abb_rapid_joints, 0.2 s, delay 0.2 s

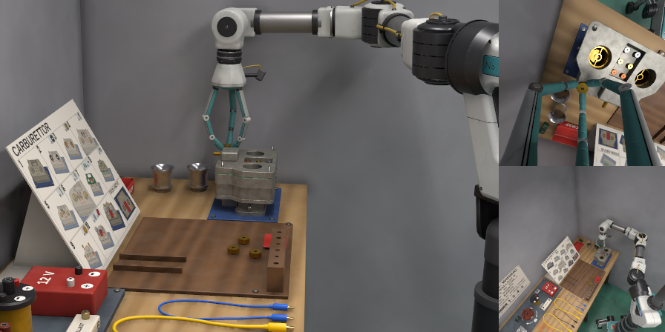R joints 88 117 -90 78 -88 88 91, 181 -761 123, 0 0 -100, 64 77 0, 18, tips 0 -15 199, 14 8 199, -13 10 199. Torso joints 392. Base. Camera 1109 966 644, -48 -83 -28, -87 49 2
MoveAbsJ [87.8,116.7,-89.5,78.1,-88.1,87.7,91.4], vmax, fine, tool0;
g_MoveTo 18.5;
Set_thumb [0.0,-14.5,198.6];
Set_index [14.1,8.1,198.7];
Set_middle [-13.1,9.5,199.4];
Set_torso [391.6];
Set_base [0.0,0.0,0.0];

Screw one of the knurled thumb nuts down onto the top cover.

MoveAbsJ [86.7,116.9,-89.3,78.2,-87.4,87.0,153.7], vmax, fine, tool0;
g_MoveTo 3.9;
Set_thumb [1.0,-4.8,195.7];
Set_index [-3.9,4.1,192.7];
Set_middle [0.9,-4.5,192.4];
Set_base [0.1,-0.1,0.0];
